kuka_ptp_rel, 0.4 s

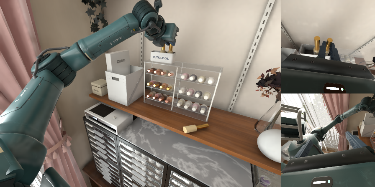R joints 82 29 -22 95 -42 85 -20, 333 -84 400, -37 91 -18, 93 38 -1, 110. L joints 108 47 -77 85 -118 63 38, 663 266 317, 91 -6 -41, -7 -100 0, 15. Torso joints 449. Camera 105 50 371, 74 49 -46, 55 -83 0

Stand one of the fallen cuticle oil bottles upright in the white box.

R: PTP_REL {A1 -0.02, A2 0.07, A3 0.07, A4 0.09, A5 0.05, A6 -0.01, A7 0.04}
L: PTP_REL {A1 0.05, A2 0.00, A3 0.01, A4 0.10, A5 -0.03, A6 0.08, A7 0.07}
L: GRIP(29.7)
